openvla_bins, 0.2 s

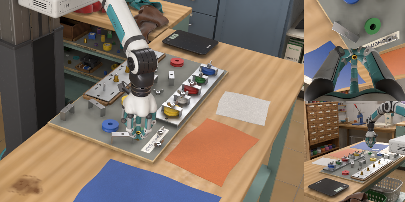R -43 100 1576, -7 85 52, 96 20 -21, 9, tips 0 -13 146, 12 -4 146, 7 10 146, -8 10 146, -12 -4 145. Camera 997, 7 -85 -53

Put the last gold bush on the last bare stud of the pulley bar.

120 104 138 130 121 123 0 128 128 128 128 128 128 128 128 128 128 128 128 128 128 128
